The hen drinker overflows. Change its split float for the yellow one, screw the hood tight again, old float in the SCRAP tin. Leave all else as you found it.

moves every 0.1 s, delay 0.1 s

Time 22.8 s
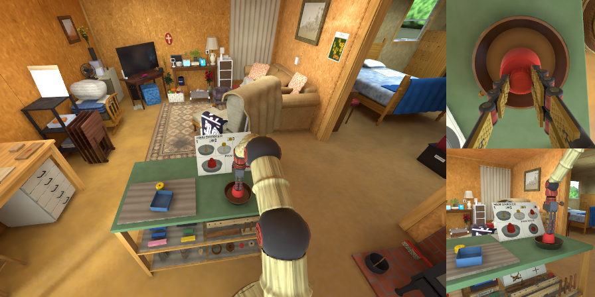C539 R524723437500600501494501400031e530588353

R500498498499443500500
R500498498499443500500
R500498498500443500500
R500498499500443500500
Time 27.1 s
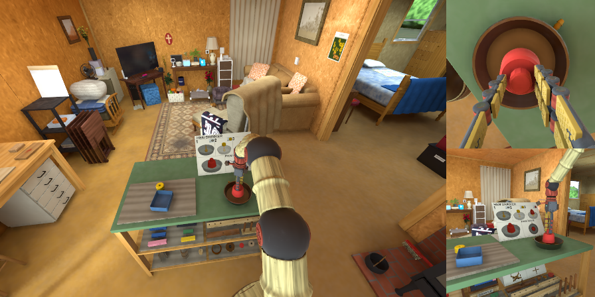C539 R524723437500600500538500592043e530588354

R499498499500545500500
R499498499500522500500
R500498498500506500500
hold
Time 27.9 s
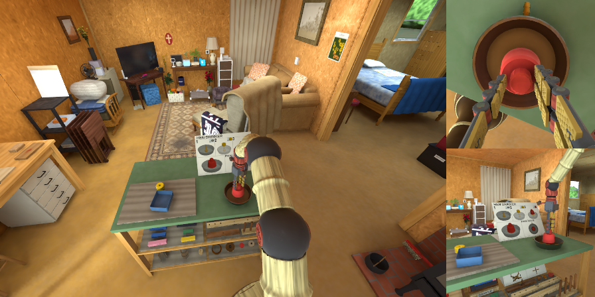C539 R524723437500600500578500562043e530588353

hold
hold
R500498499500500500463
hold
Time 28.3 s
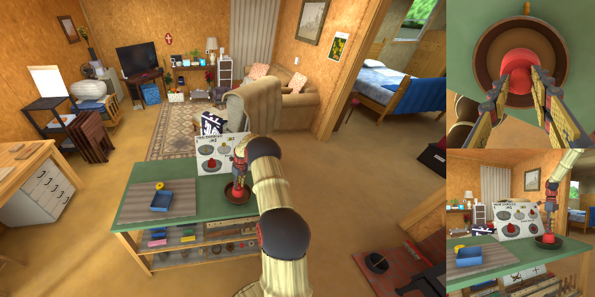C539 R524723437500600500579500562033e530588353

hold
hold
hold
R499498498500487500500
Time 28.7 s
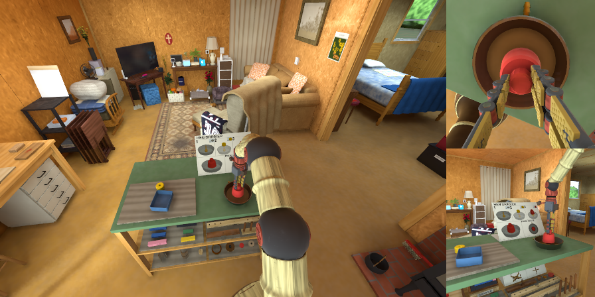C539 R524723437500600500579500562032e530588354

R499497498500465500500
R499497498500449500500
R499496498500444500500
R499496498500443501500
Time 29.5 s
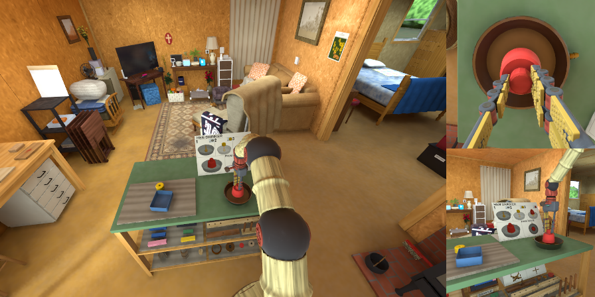C539 R524723436500600500455500589031e529588353

R499494498500443501500
R499494498500443501500
R499494498500443501500
R499494499500443501500
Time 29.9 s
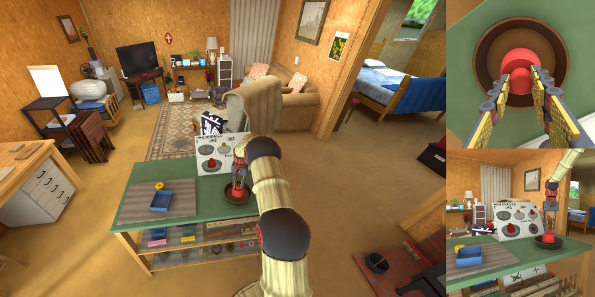C539 R524723436501600500404501526031e529588352

R499494499500443501500
R499494499500443501500
R499494499499443501500
R499494498499443501500
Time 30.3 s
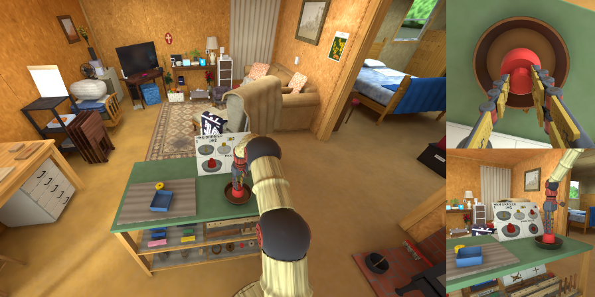C539 R524723436501600500416501446031e529587352

R499494498499443501500
R499494498499443501500
R499494498499443501500
R500494498499443501500
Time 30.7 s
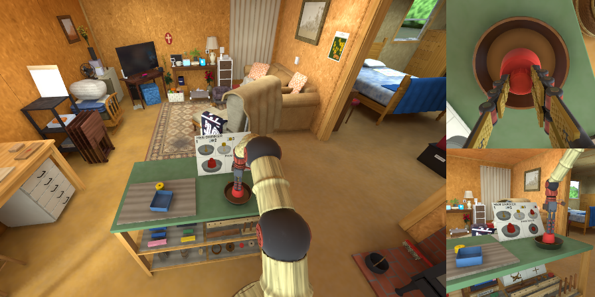C539 R524723436501600501484501401031e529587352

R500494498499443500500
R500494498499443500500
R499494498499443500500
R500494499499443500500
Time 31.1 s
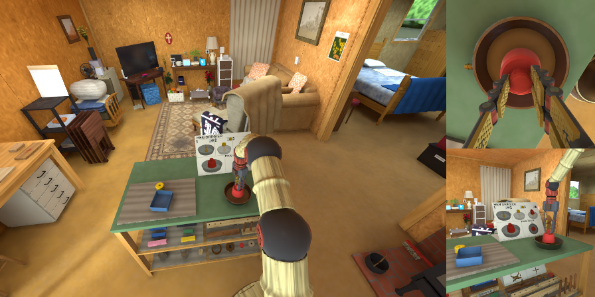C539 R524723436500600501562501422031e530587352

R500494499499443500500
R500494499500456500500
R499497499500478500500
hold
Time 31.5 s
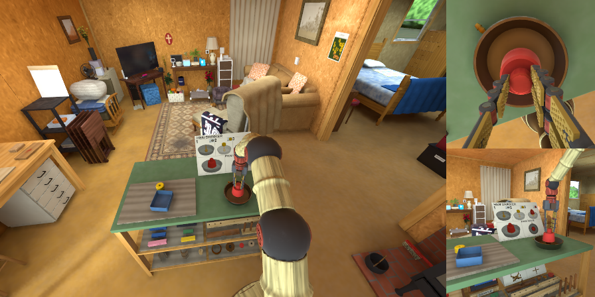C539 R524722437500600500598500480031e530587353

hold
hold
R500488498
R500477497
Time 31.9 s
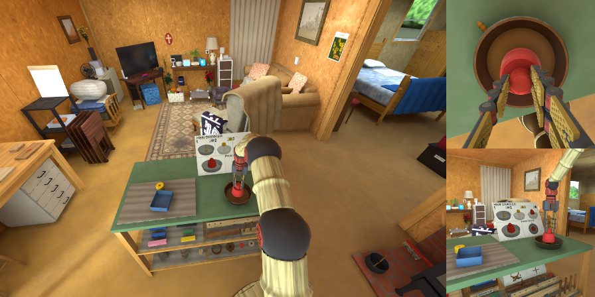C539 R524722437500600500598500482031e530588353

R498463497
R494457496500499500500
R483458492500497500500
R470468486500496500500
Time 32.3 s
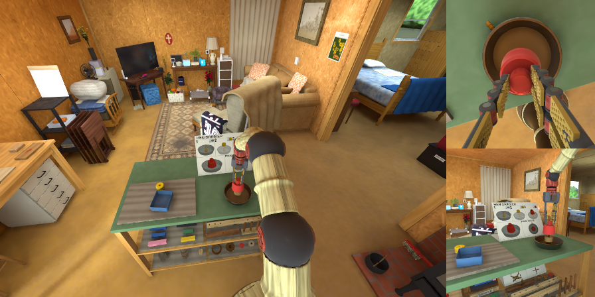C539 R522707436500600501599501483031e529580348

R460482482500495499500
R454494480499493500500
R453503479499493500500
R455507479500494501500
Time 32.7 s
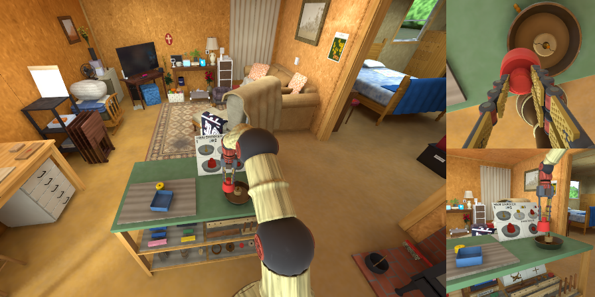C539 R505701429500600500600500491031e522573343

R459516480500494501500
R464525482500495501500
R473535487500496500500
R482541491500497500500
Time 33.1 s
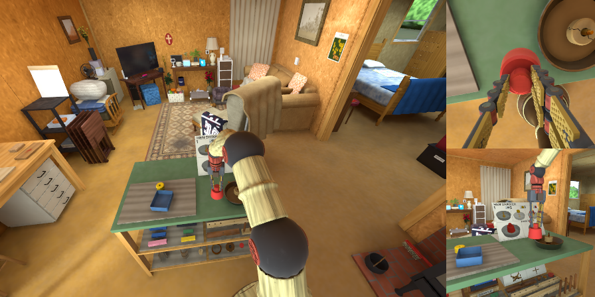C539 R488710422500600500600500499031e514575341

R491541495
R498535498
R501525499
R502517499
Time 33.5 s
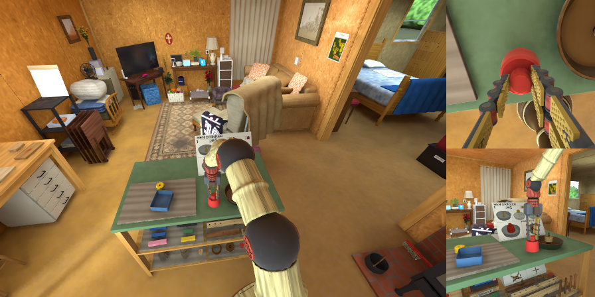C539 R485727420501600500600499501031e509584346

R501508498
hold
hold
hold
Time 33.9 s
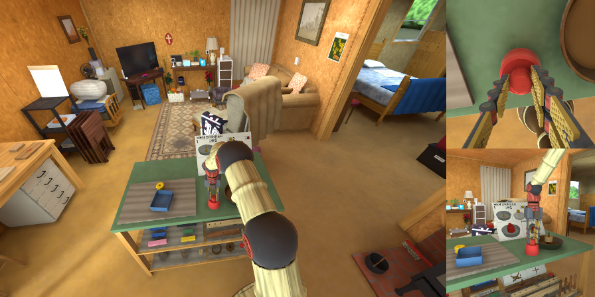C539 R485731420500600500600500501031e508587347

hold
R501498500
hold
R502498500
Re497500511
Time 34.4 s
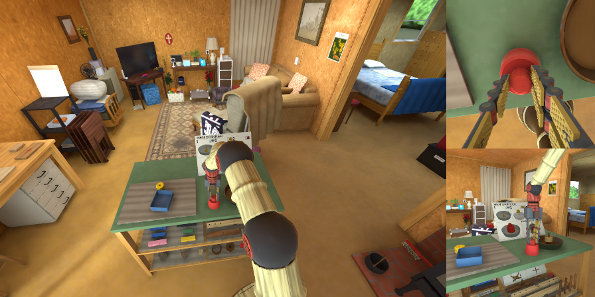C539 R485731420500600500600500501031e509587348

Re496500511
Re496501510
hold
Re497502509
R501498499500500500536
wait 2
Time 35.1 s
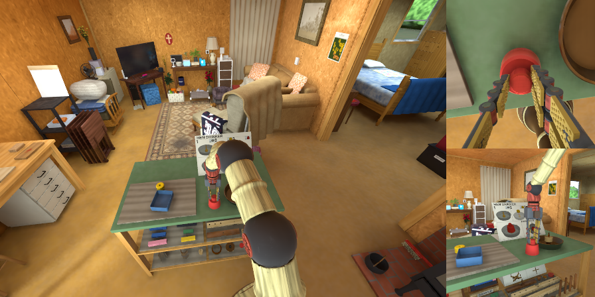C539 R485731420500600500600500501031e509587348

hold
hold
hold
hold
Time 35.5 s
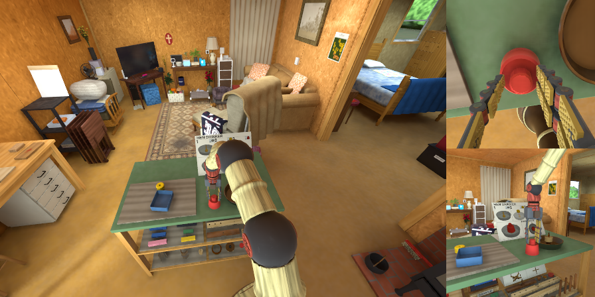C539 R485731420500600500600500501049e509587348

hold
hold
hold
R500497499
R500489499
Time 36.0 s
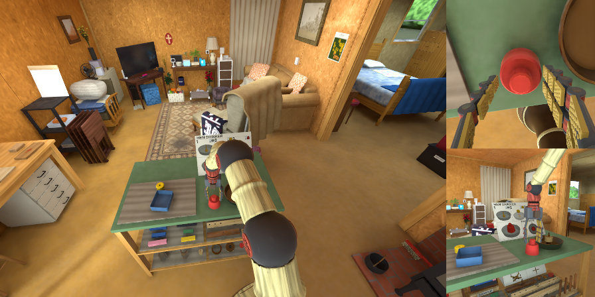C539 R485731420500600500600500501068e509587348

R501479499
R505468501503501500500
R510464501506503499500
R518472504510506498500
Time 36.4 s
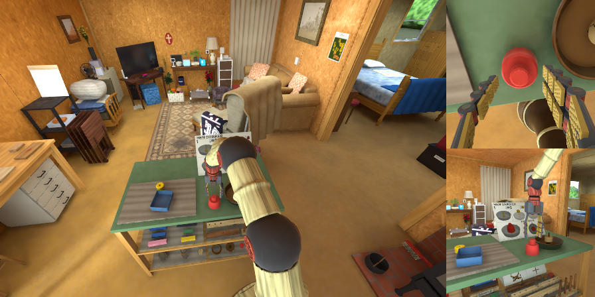C539 R487721420500600503600500500068e510582345

R523486505512509497500
R526496507514509496500
R526500508515509496500
R526501507515509496500
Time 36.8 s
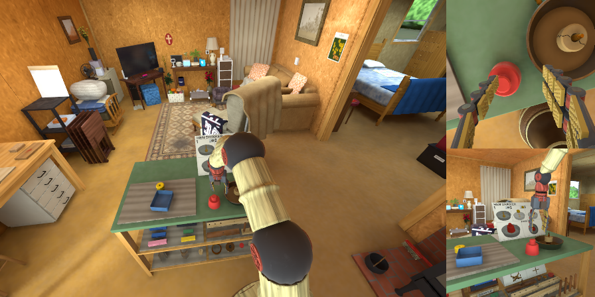C539 R496716424506598521599496488068e513574338

R525501506515509496500
R525500506515509496500
R525501506516509496500
R525501506516510496500
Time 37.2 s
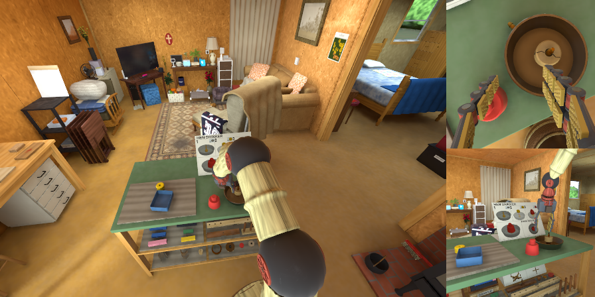C539 R505717426513592537597496476068e515574333

R525501506516510497500
R524500506515509497500
R522500505513508496500
R518500505511506497500
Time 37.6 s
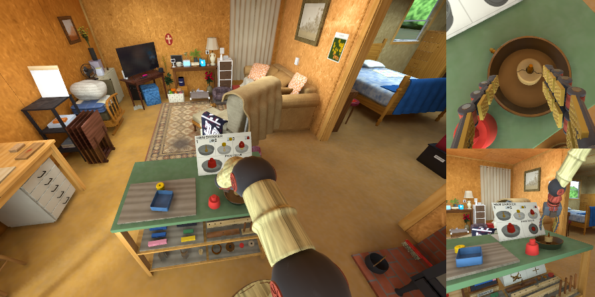C539 R515717429523581553593498462068e518582325

R513500504509505498500
R508499501
R503498500502501499500
hold
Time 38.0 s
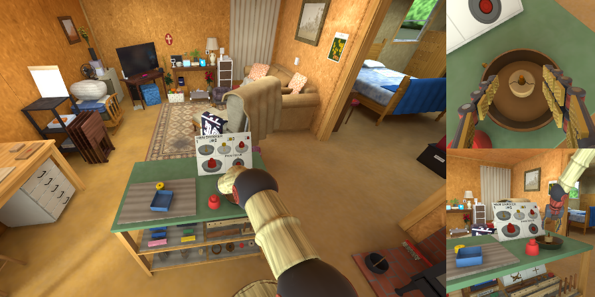C539 R521718431529574561590501456068e520589321

hold
R502509501
R504520505
R505530508
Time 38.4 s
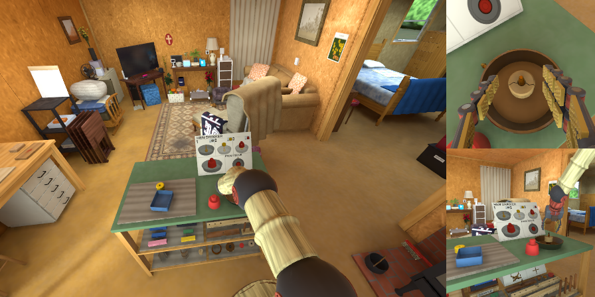C539 R521721432530573561590500455068e519590321

R505532510
R505529507
R504520504
R502508501
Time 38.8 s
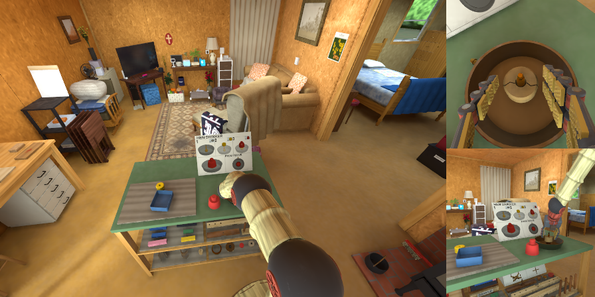C539 R523734435530574561589500455068e519601327

R501501499
hold
hold
R500499499500500500460
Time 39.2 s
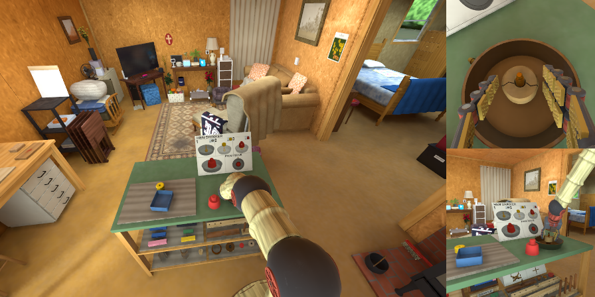C539 R524735436530573561590500456068e519604328

R500499499500500500460
R500498499500500500460
hold
hold
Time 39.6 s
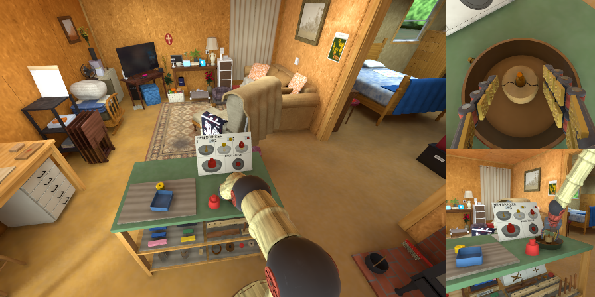C539 R523735436530573561590500456068e519604328

R500499499500500500460
R500499499500500500460
R501499499500500500460
R501499499500500500490
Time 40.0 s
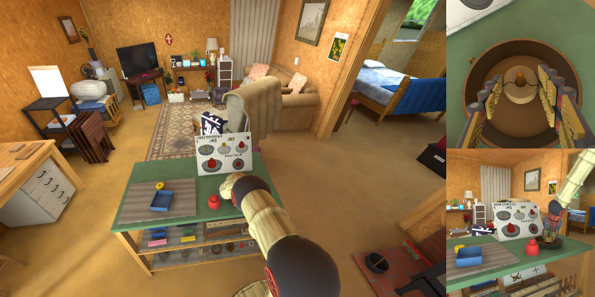C539 R523735436530573561590500455053e519604328

R501499499500500500490
R500499499500500500490
hold
R500497499
